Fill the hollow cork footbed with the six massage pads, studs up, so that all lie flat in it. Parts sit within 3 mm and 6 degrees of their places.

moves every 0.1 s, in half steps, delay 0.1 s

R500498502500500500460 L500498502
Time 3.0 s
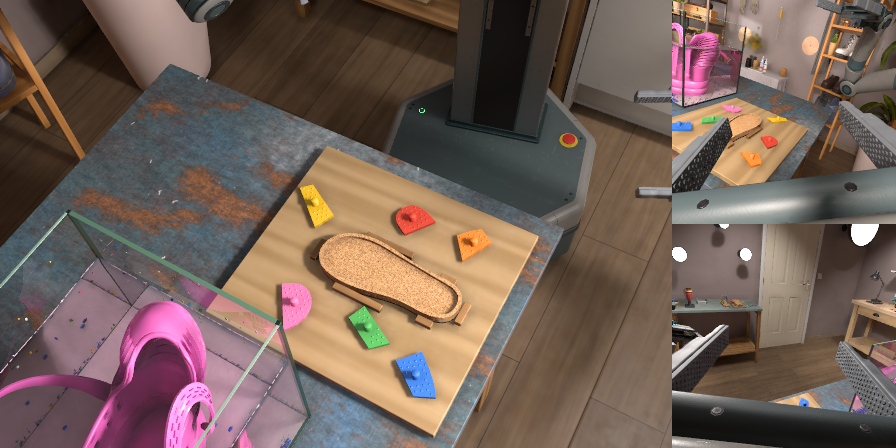C557 R492663449551507414414503449128e419731529 L589716415401507511508462592128e700734476

R504514498502496502460
R508538492508488506460
R517580481515474511460
R524622469525460520460
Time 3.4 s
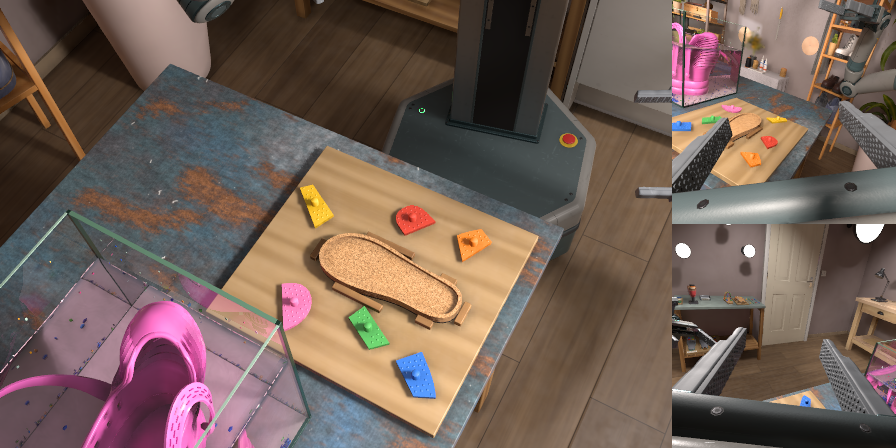C557 R493668448555511417417502445060e420732530 L589716415401507511508462592128e700734476

R530656462528452526476
R532672460530446530500e523528487
R532678460528444534500e528524468
R532678462526442536500e533516450
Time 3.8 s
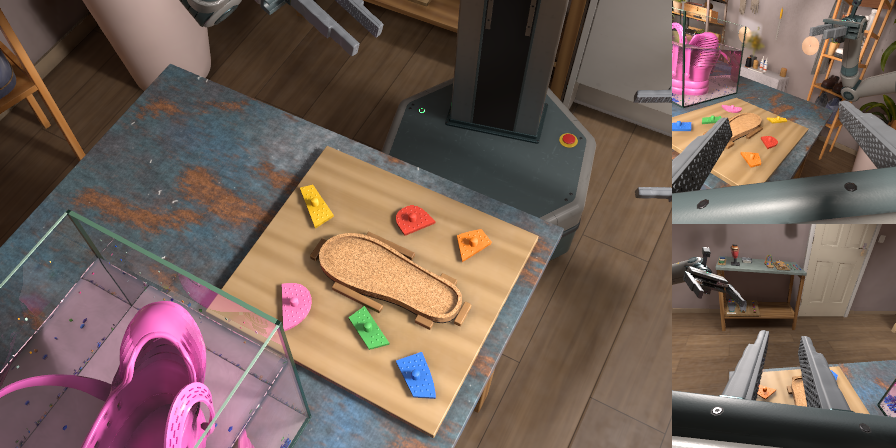C557 R497690442570529435432502427036e421736531 L589716415401507511508462592128e700734476

R530678462524442538500e534508436
R528678462522444539500e539502426
R526678462517444543500e543498418
R522676461513444545500e547494413
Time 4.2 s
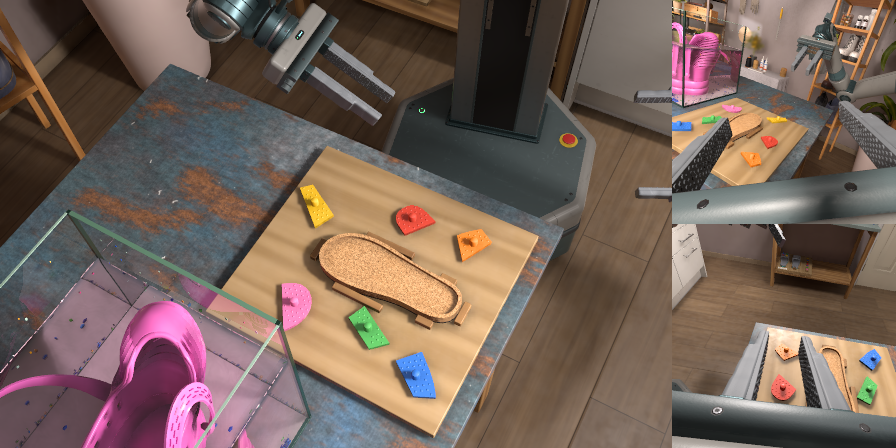C557 R502722434578553467461501408036e429738519 L589716415401507511508462592128e700734476

R520676461511444545500
R519676459507444547500
R516656463505450542500
R512628469502460534500
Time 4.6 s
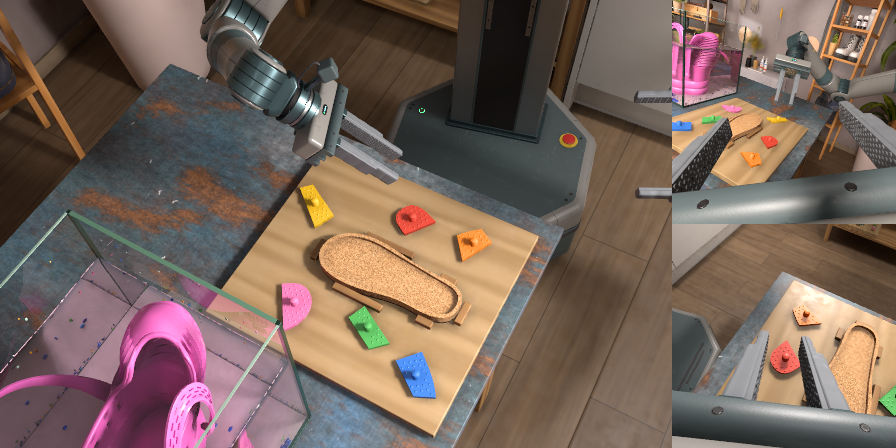C557 R506749427569572493490500400036e437737506 L589716415401507511508462592128e700734476

R505586480501474524500
R501546490499486514500
hold
hold
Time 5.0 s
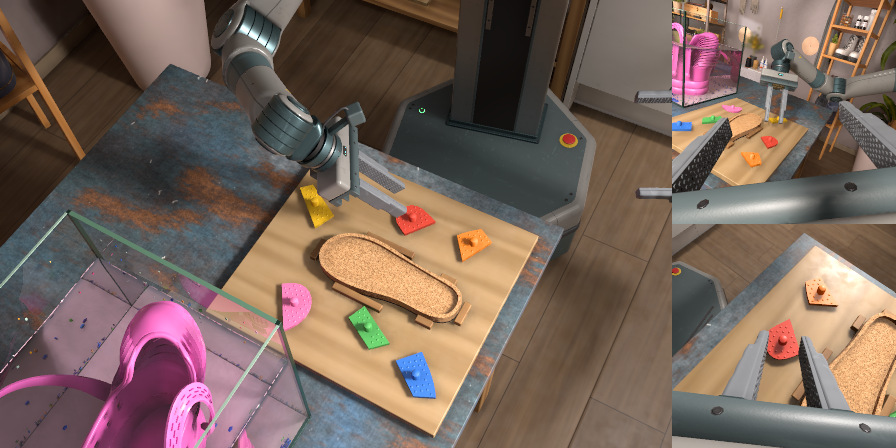C557 R507760424562578501502500400036e441736500 L589716415401507511508462592128e700734476

R500500502
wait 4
R498496504
hold
hold
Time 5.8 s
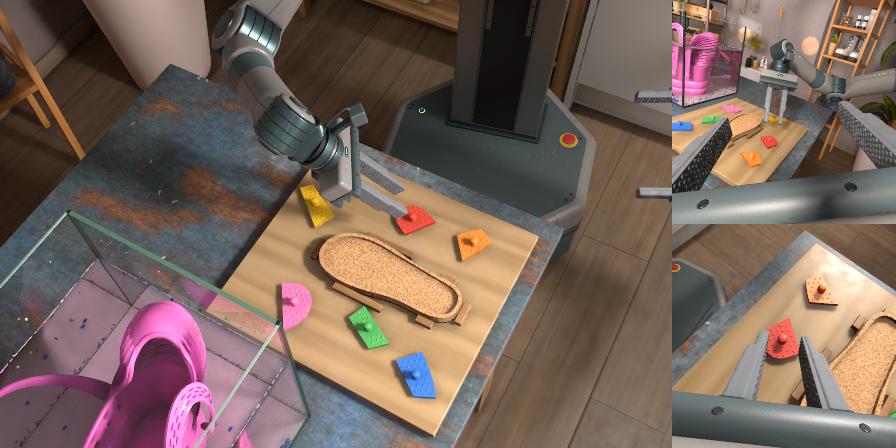C557 R507760424562579501502500400036e441736500 L589716415401507511508462592128e700734476

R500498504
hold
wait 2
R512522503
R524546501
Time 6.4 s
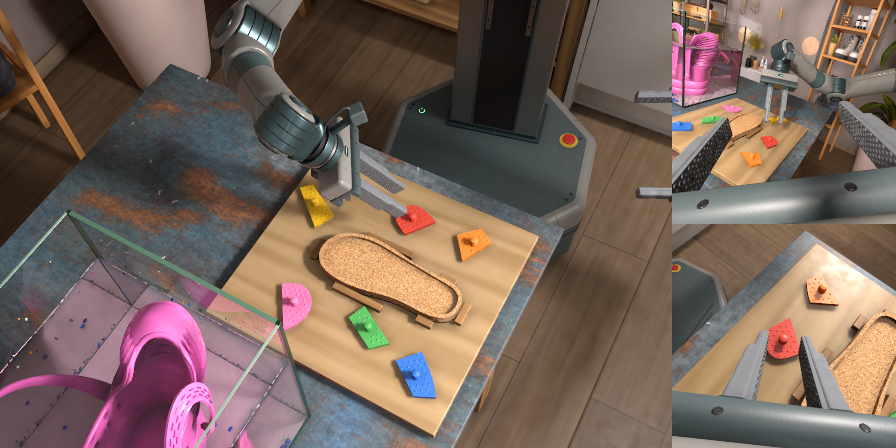C557 R507760425562579501502500400036e441736500 L589716415401507511508462592128e700734476

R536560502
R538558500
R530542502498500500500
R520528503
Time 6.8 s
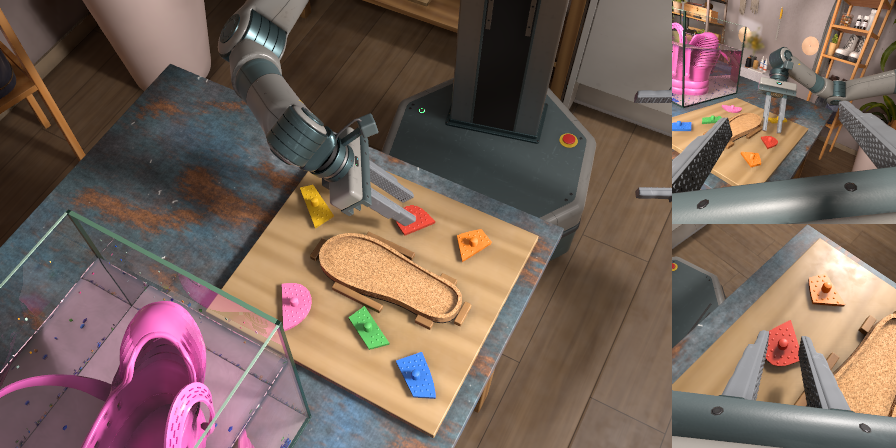C557 R511768425562579501502500400036e444740501 L589716415401507511508462592128e700734476

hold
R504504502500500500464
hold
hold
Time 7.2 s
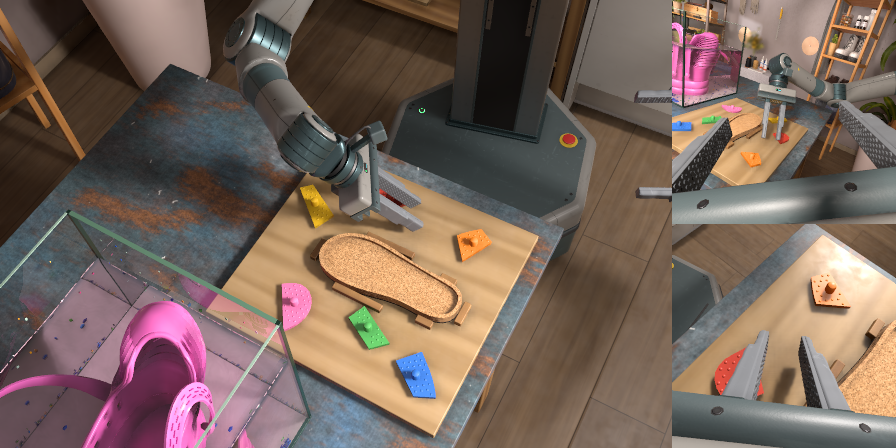C557 R514772425562579501502500400035e445742501 L589716415401507511508462592128e700734476

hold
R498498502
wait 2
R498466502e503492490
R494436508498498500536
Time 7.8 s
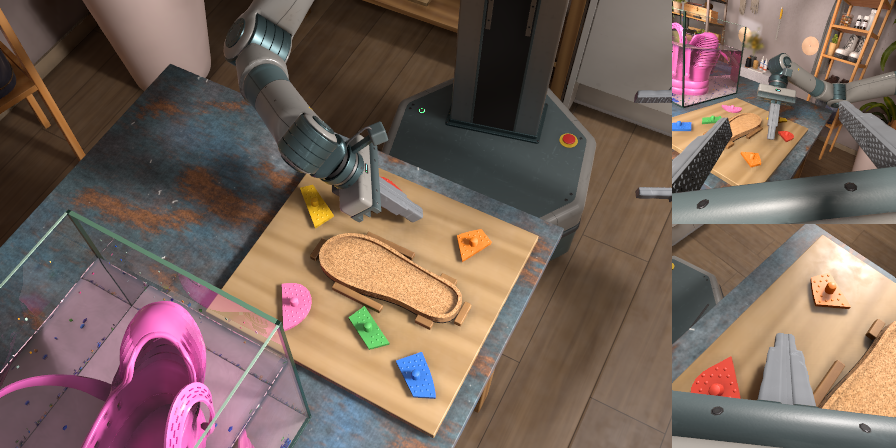C557 R514772425562579501502500400000e445742501 L589716415401507511508462592128e700734476

R464430532498496504500
R430450564500492506500
R400486588502490508500
R392514596502488508500
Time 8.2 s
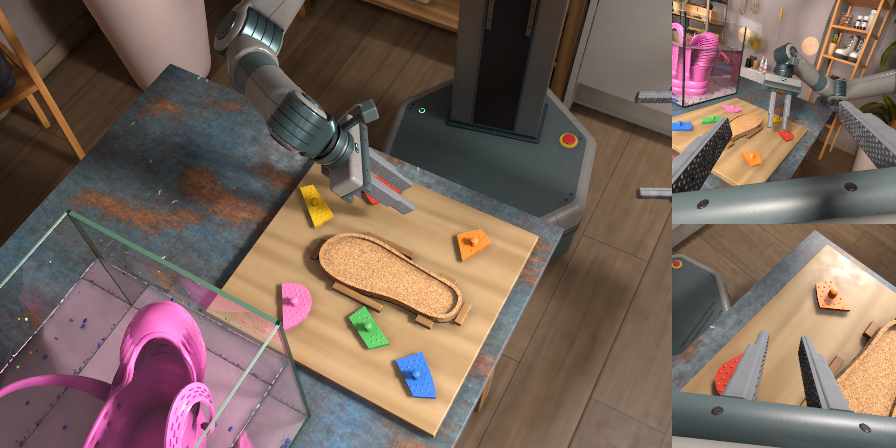C557 R506763431559580502505499400036e438738505 L589716415401507511508462592128e700734476

R417522573
R453516543
hold
R496500506500498500500
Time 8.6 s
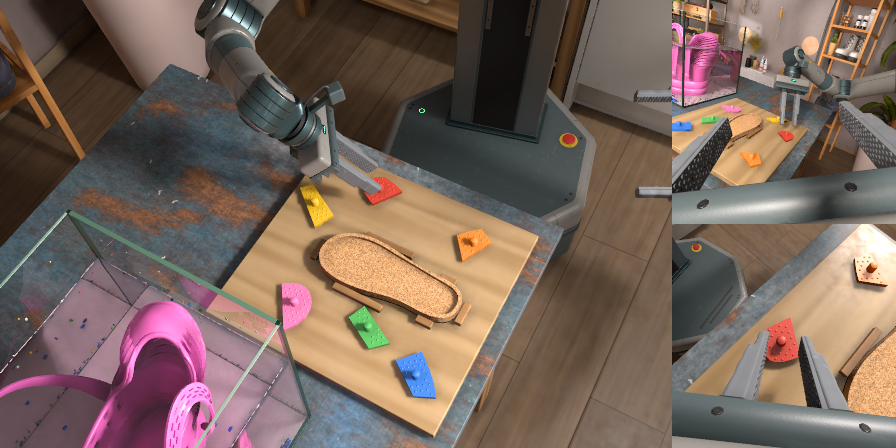C557 R496766440557582505509500400036e432738513 L589716415401507511508462592128e700734476

hold
hold
R514518505
R528536506
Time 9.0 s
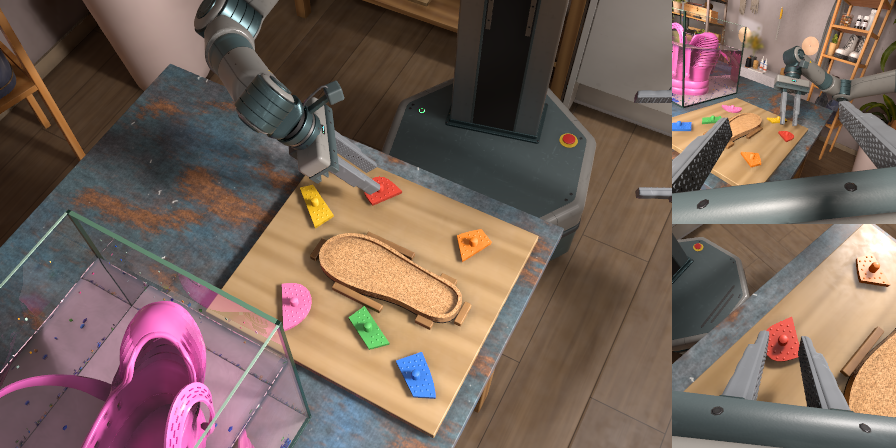C557 R495766440557582505509500400036e432738514 L589716415401507511508462592128e700734476

R532540506500498500500
R524530503
R512516503
R504506502500500500464
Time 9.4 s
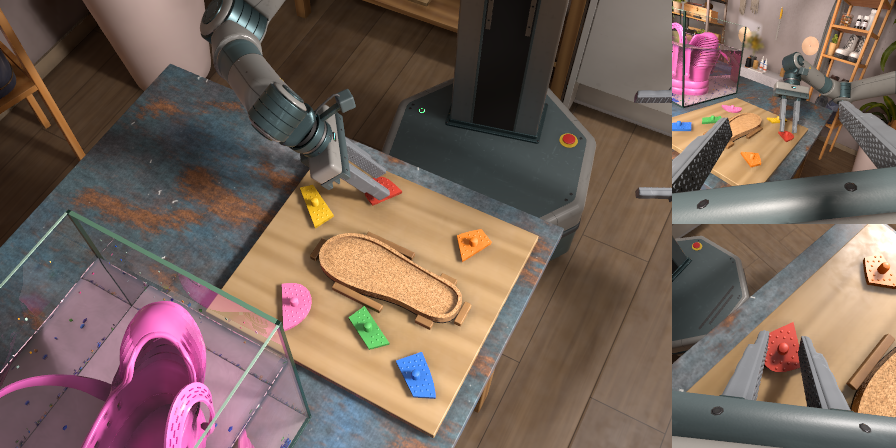C557 R500771441557582506510500401036e434741514 L589716415401507511508462592128e700734476

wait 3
R500498502
hold
hold
R500466502e503492490
R500434500500502500500e499482482
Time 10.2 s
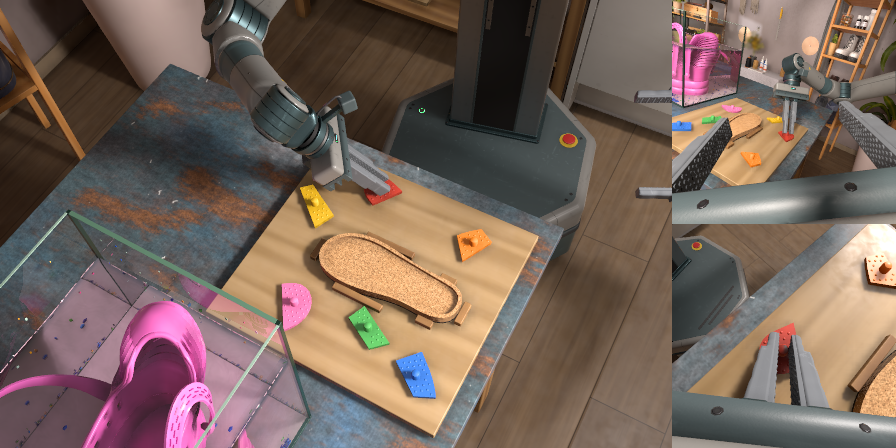C557 R500772441557582506510500401013e434741514 L589716415401507511508462592128e700734476

R505416490500514500500
R509422479500530500500
R517444457500556500500
R522460437500576500500
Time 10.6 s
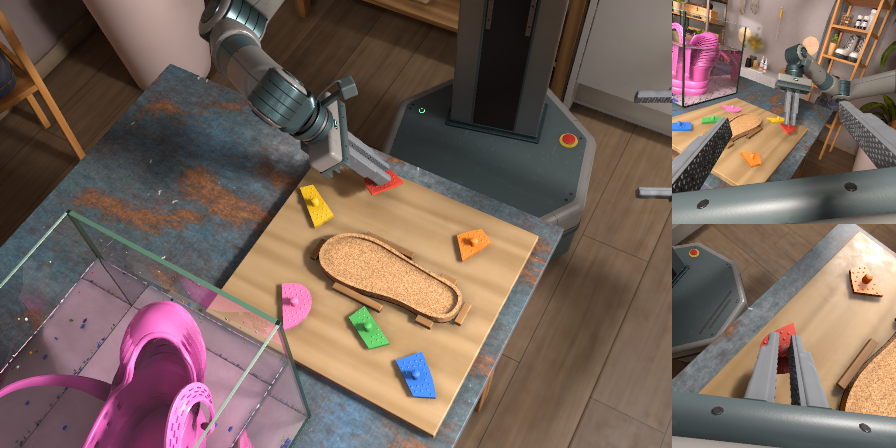C557 R501761439557582501501500400013e433738511 L589716415401507511508462592128e700734476

R527478425500592500500
R527488419498598498500
R525494419498602498500e539536490
R523496419498602498500e551540477
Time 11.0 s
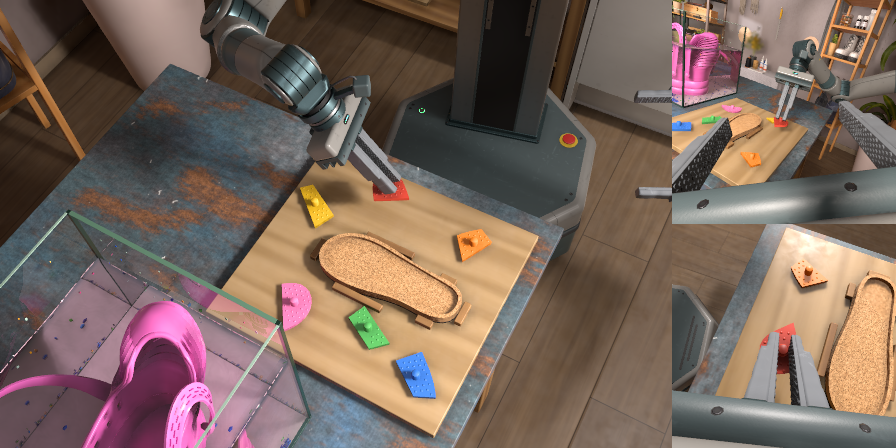C557 R505757427551582475455500411013e436741511 L589716415401507511508462592128e700734476

R521496421498602500500e566540464
R521496423498602500500
R519496425498604500500
R518496429498604500500e591514427
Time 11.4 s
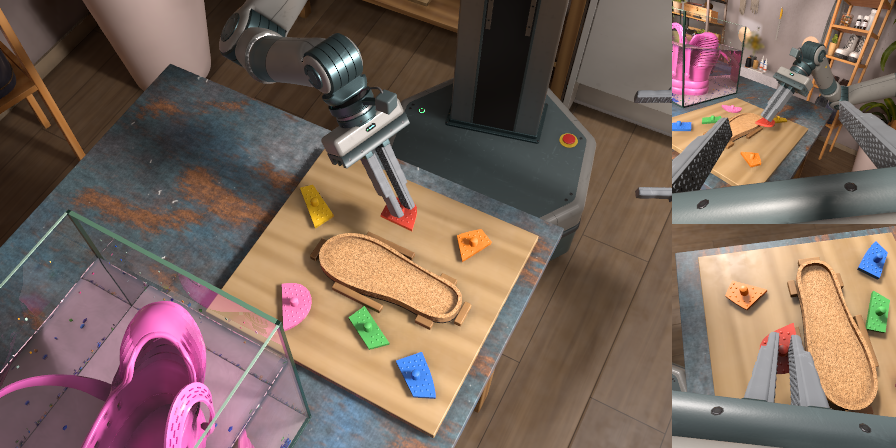C557 R508757415530582452415500447013e447746504 L589716415401507511508462592128e700734476

R516496431498604500500e579484415
R514496433498602500500e568452404
R514496435498602500500e564428396
R514496437498602500500e573414390
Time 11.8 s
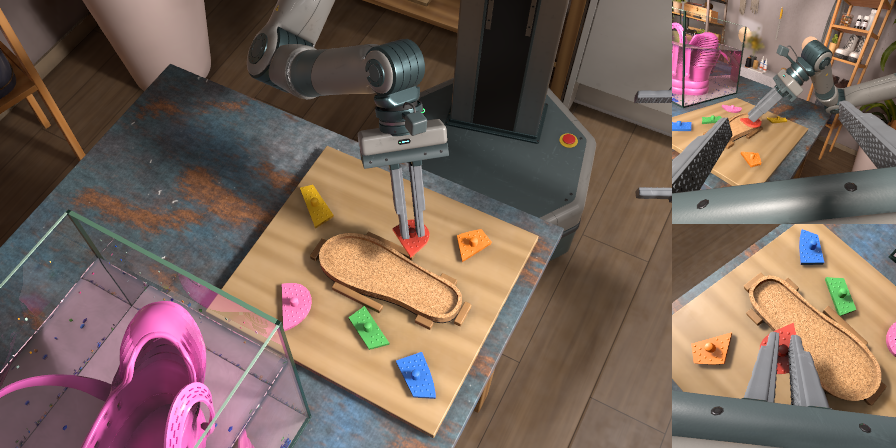C557 R511757403500582443400500500013e459742490 L589716415401507511508462592128e700734476

R516496439498602500500e585404389
R516496441498602500500e599398392
R517500443498602500500e612396399
R517508447498600500500e624398409
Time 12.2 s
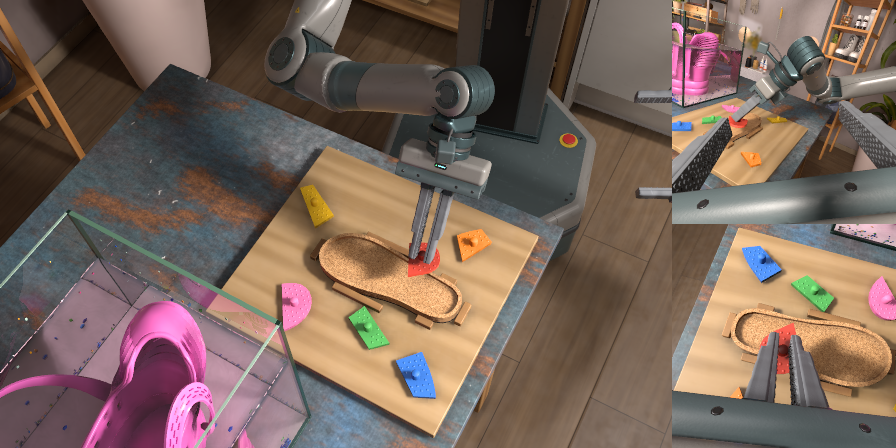C557 R514757394474582450412500547013e469731477 L589716415401507511508462592128e700734476

R515514457498586500500e617414429
R512522469498566500500e597434450
R507532484498542500500e560458472
R502538494e529476486
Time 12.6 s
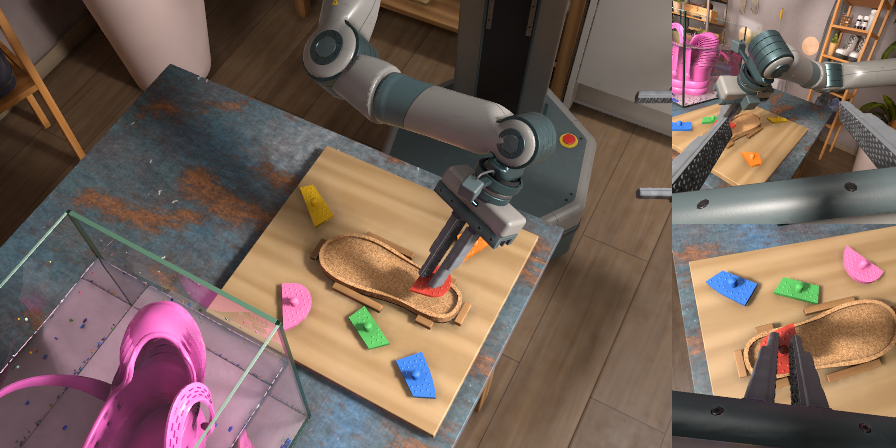C557 R517760386451582470447500585013e489715464 L589716415401507511508462592128e700734476

R498530500e508488494
hold
hold
hold
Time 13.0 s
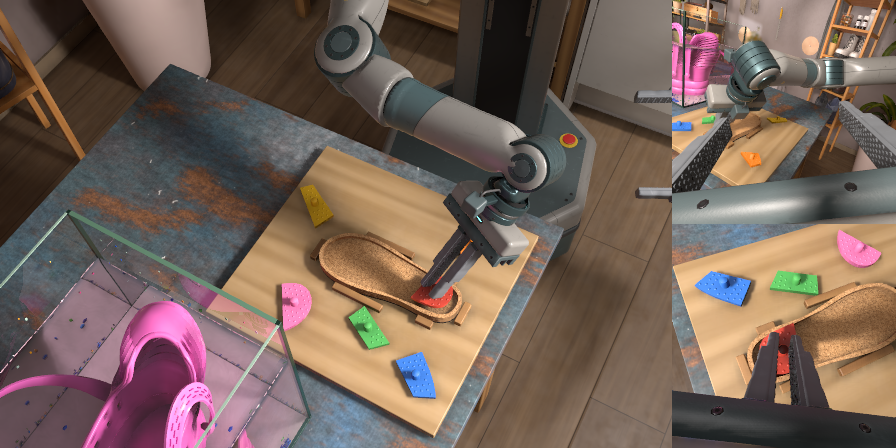C557 R517765385449582472452500588013e489714463 L589716415401507511508462592128e700734476

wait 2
R500498500
R500500500e504490496
R500504500e504486494
R500506500e502482494
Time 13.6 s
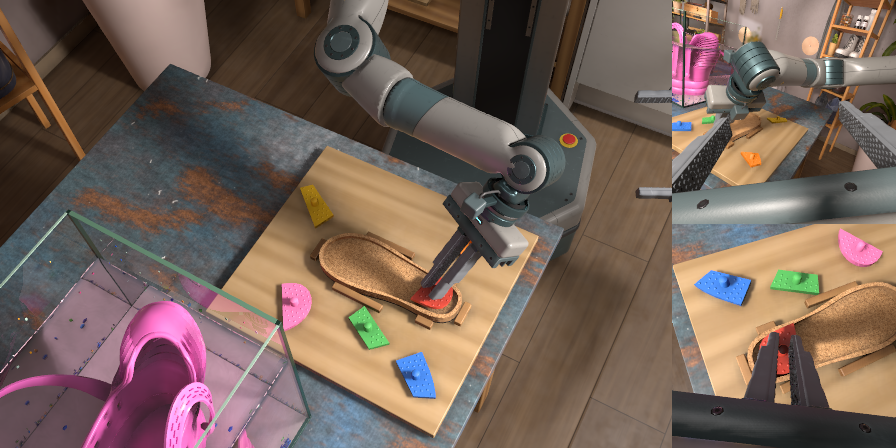C557 R517765385450582472452500588013e490713463 L589716415401507511508462592128e700734476

R500510502e500484496
R500510502e502488496
R502508502e504488496
R504506500e506486496
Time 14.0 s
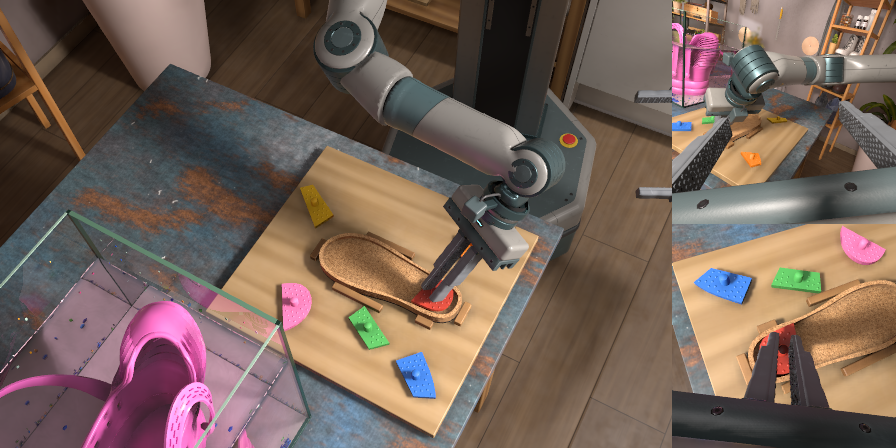C557 R517767385450582472452500588013e489711462 L589716415401507511508462592128e700734476

R506502498500498500500e510482493
R508502496e512482493
R510500497e514482493
R508500496e514486495
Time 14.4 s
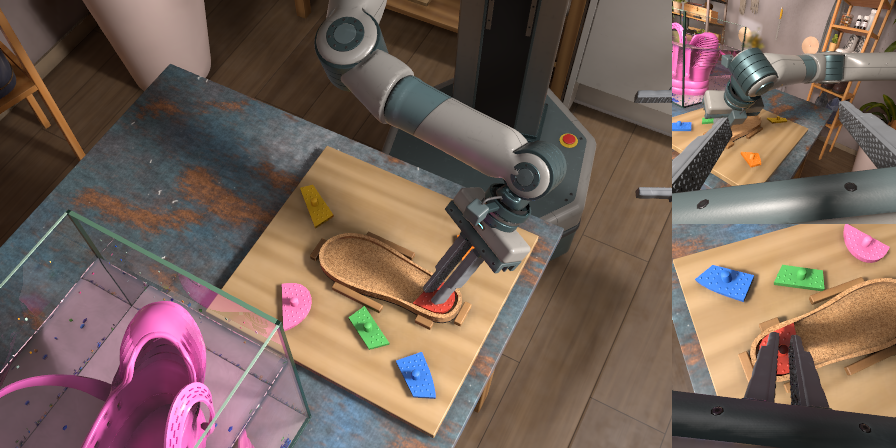C557 R518768384450582472451500587013e490708462 L589716415401507511508462592128e700734476

Re510488497
hold
hold
hold
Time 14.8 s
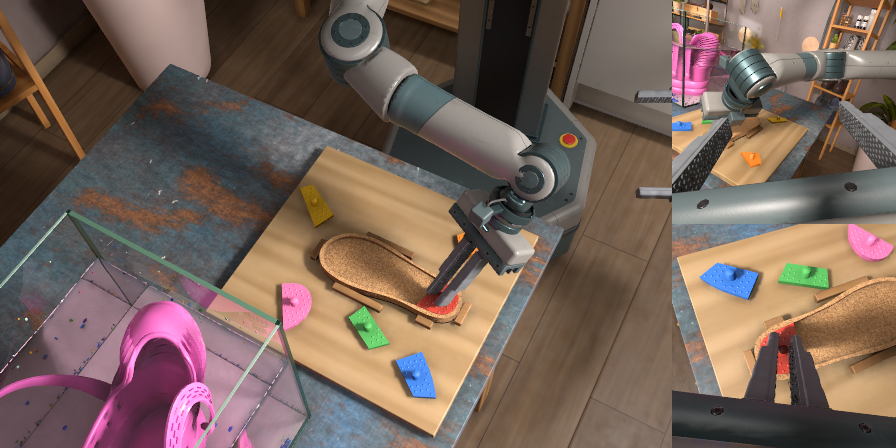C557 R519768383450582472451500587013e491706461 L589716415401507511508462592128e700734476

R500498502500500500510
R500498502500500500509
hold
hold
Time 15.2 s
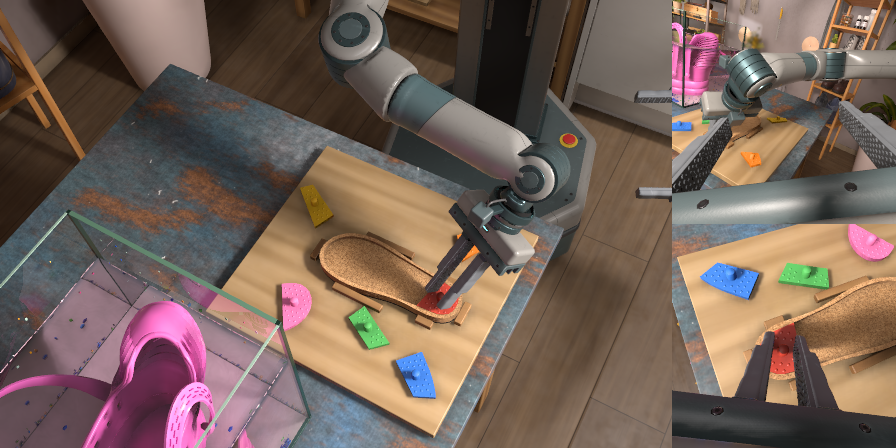C557 R519768383450582472451500587022e491706461 L589716415401507511508462592128e700734476

R498498504
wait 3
R498478502e502478494
R490462499500498500514e488456493
R449454487498484502500
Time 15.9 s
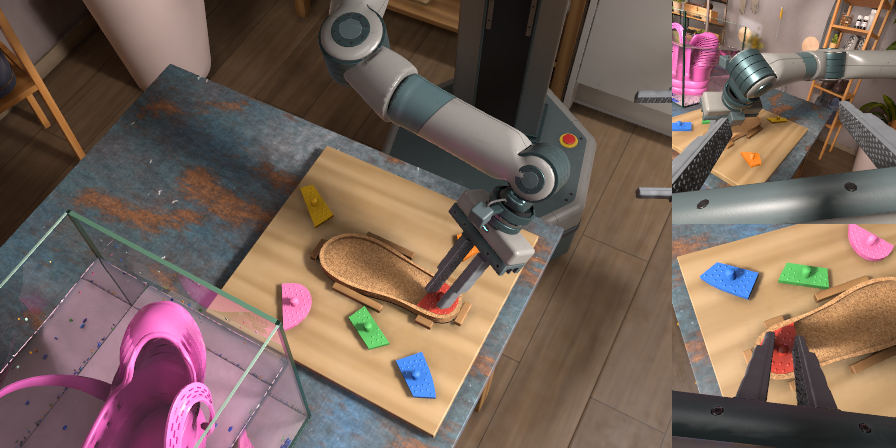C557 R519767384450582472451500587022e490704461 L589716415401507511508462592128e700734476

R399464474496470504500
R358490463496458506500
R348514461496454506500
R386520471496466506500
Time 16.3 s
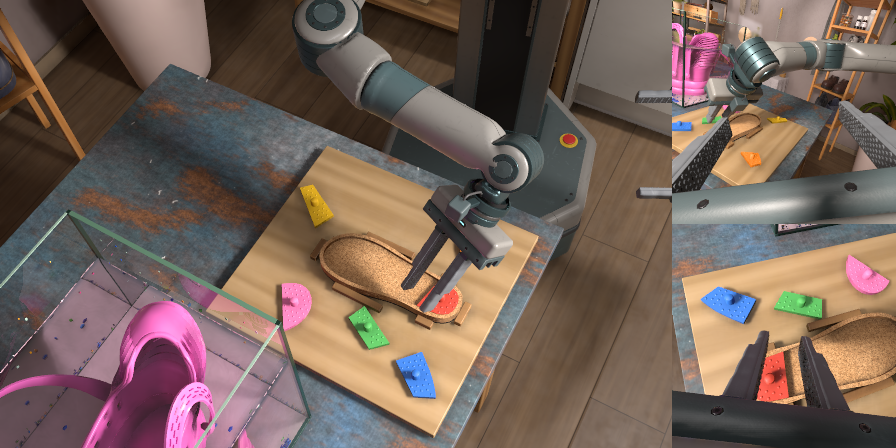C557 R508763380452580465441500581036e478699462 L589716415401507511508462592128e700734476

R435512484
R478502495498492502500
hold
R498498502
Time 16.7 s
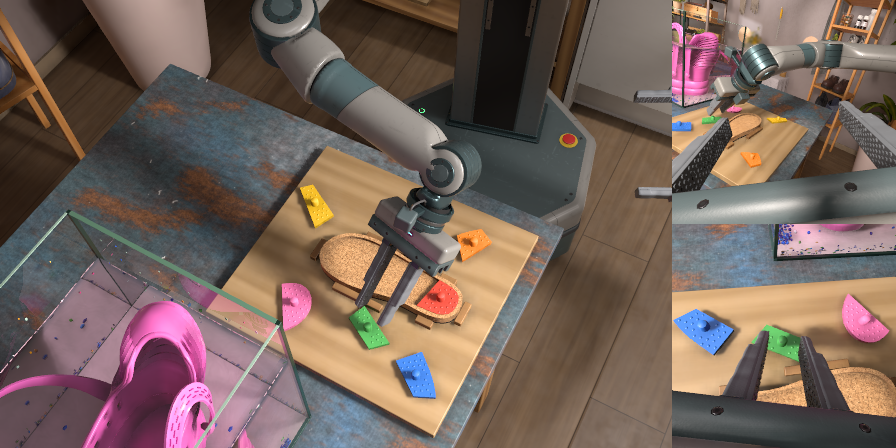C557 R493765376456579456430500571036e465699467 L589716415401507511508462592128e700734476

hold
hold
hold
R489520491500500498500
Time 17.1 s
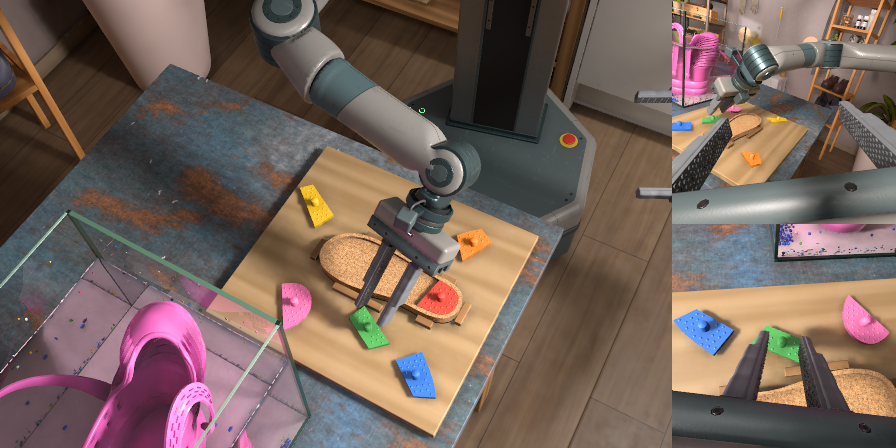C557 R493765376456578456429500571036e465699467 L589716415401507511508462592128e700734476

R479538481
R475542478
R481530485
R490514493500498500500
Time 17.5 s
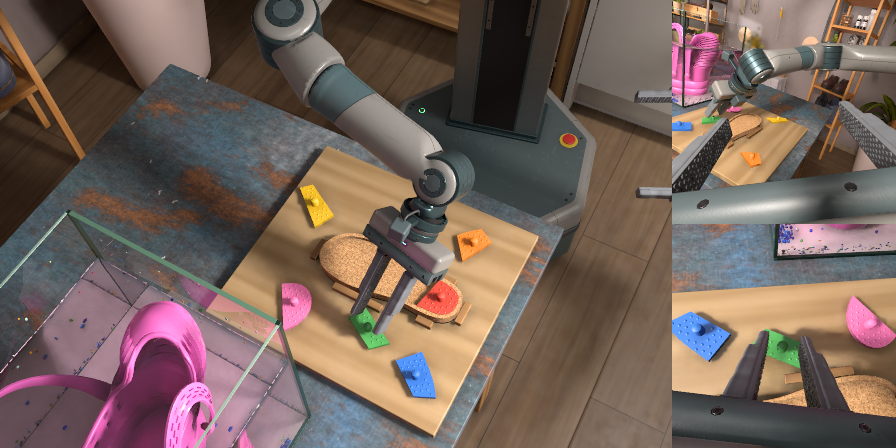C557 R490770373457579457430500571036e466702467 L589716415401507511508462592128e700734476

R496504500500498500464
hold
hold
R500498502
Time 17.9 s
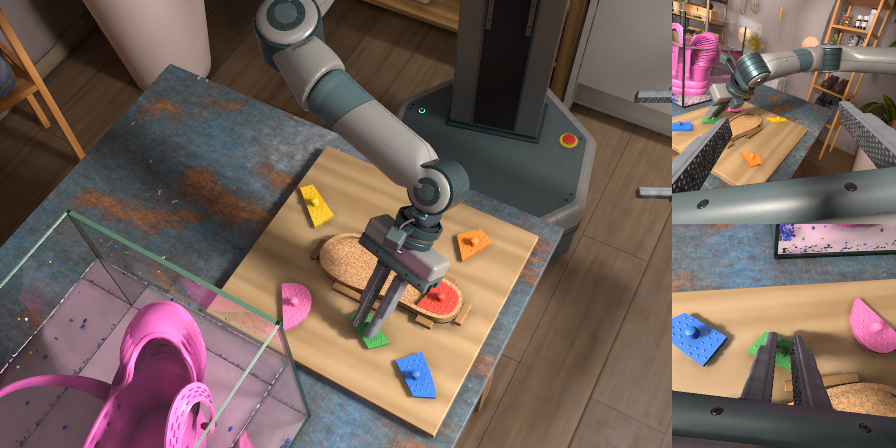C557 R490772372457579456429500570013e466703467 L589716415401507511508462592128e700734476

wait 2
R500464502
R500434504
R507414510500490500500
R519422523500478500500
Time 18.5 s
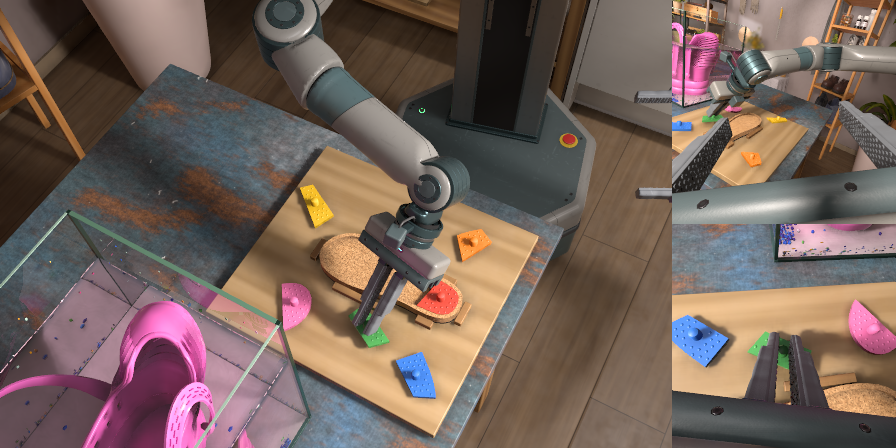C557 R490768372457579456429500570012e465701467 L589716415401507511508462592128e700734476

R534440536500460500500
R551462551500444500500
R560484562500432500500e421482541
R566504566500428500500
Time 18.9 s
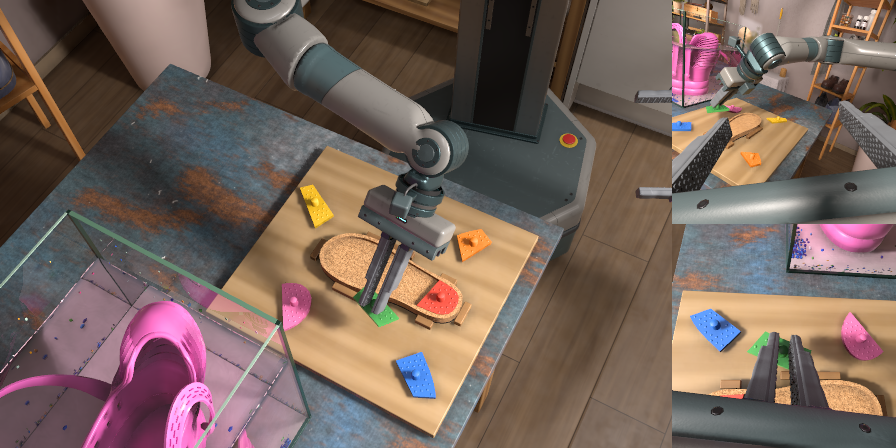C557 R494758377465579449418500557012e457695470 L589716415401507511508462592128e700734476

R559518560502436498500
R545528547502450498500
R528536530502470498500
R515542517
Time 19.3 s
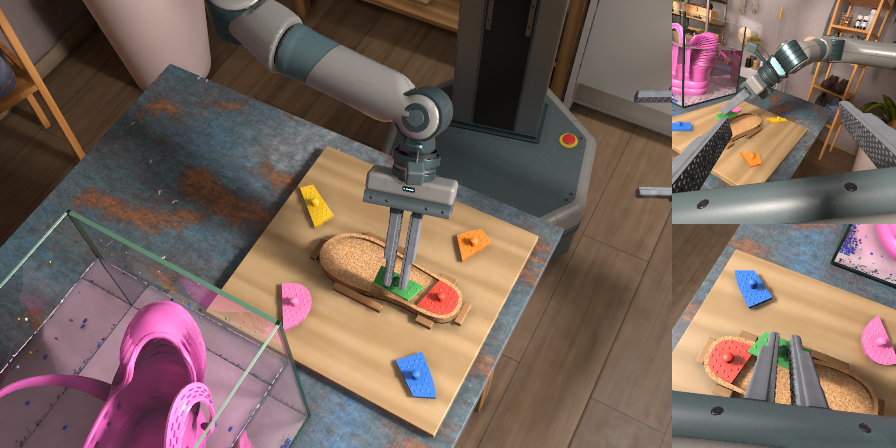C557 R504759386484579440403500525012e447694476 L589716415401507511508462592128e700734476

R506534508500494500500
hold
hold
hold
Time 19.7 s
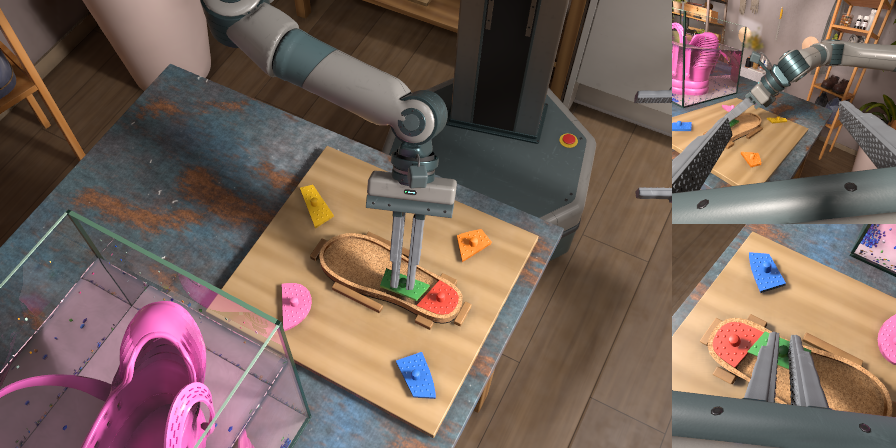C557 R506765387489579440402500519012e446698478 L589716415401507511508462592128e700734476

hold
hold
R498502502
R498504502
R498508502
